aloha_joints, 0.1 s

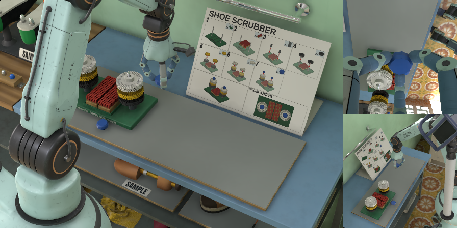R joints -10 14 111 -2 48 -161, 426 75 245, 0 0 -100, -99 15 0, 32, tips 0 -23 146, 21 12 146, -22 13 146. Torso joints 280. Base. Camera -464 -836 1274, 52 52 -68, 68 -73 -4
[-0.172, 0.247, 1.929, -0.029, 0.830, -2.802, 0.23, 0.000, -0.023, 0.146, 0.021, 0.012, 0.146, -0.022, 0.013, 0.146, 0.280, 0.000, 0.000, 0.000]

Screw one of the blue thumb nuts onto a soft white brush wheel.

[-0.262, 0.250, 1.880, -0.037, 0.872, -2.858, 0.12, 0.000, -0.017, 0.144, 0.013, 0.007, 0.143, -0.015, 0.010, 0.143, 0.280, 0.000, 0.000, 0.000]
